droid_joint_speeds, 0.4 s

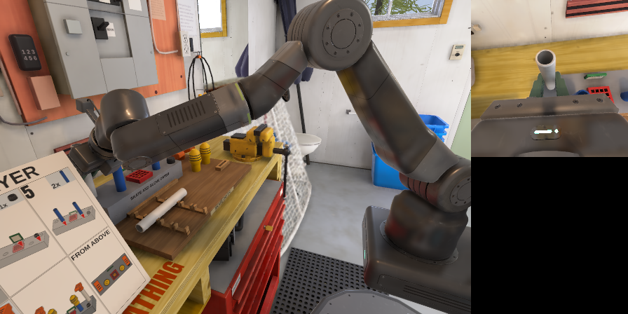R joints -33 55 55 -43 36 61, 767 325 128, 75 0 -66, 0 -100 0, 21. Torso joints 352. Base. Camera 244 637 376, 39 -83 -39, -91 -41 -3

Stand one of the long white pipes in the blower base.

[-0.01, -0.01, 0.00, -0.03, 0.02, 0.02, 0.69, 0.001, 0.000, 0.000, 0.000]
